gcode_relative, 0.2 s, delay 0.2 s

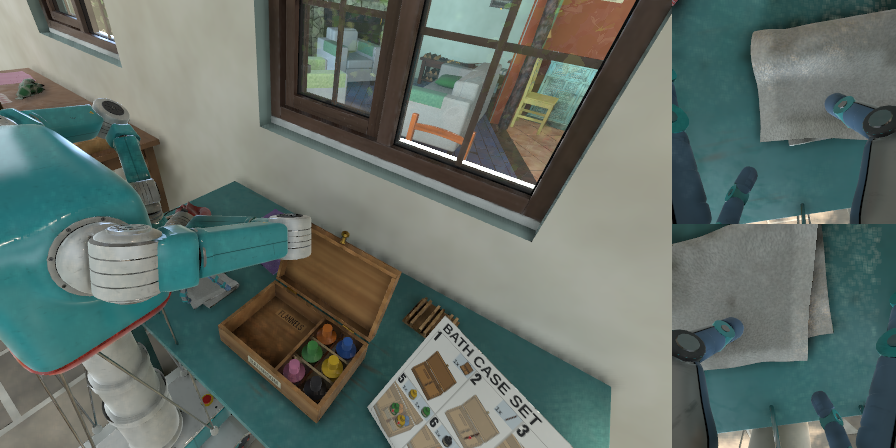R 231 -61 61, 2 2 -100, -84 -54 -3, 80, tips 0 -50 123, 96 0 109, 0 44 123, -96 0 108. L 262 142 57, 2 -2 -100, 55 -84 3, 79, tips 0 50 123, 96 0 108, 0 -43 123, -96 0 109. Base. Camera -80 -699 811, 67 42 -61, 59 -80 10

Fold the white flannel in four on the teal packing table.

T1 G91 G1 X1.0 Y0.6 Z-3.7 A0.4 B-0.4 C0.0 S52.3
T1 M100 (thumb) 0.0 7.0 0.1
T1 M100 (middle) 0.0 -4.6 0.1
T2 G91 G1 X-0.1 Y-0.5 Z-3.5 A-0.3 B-0.3 C0.0 S52.7
T2 M100 (thumb) 0.0 -6.8 0.0
T2 M100 (middle) 0.0 1.4 0.1
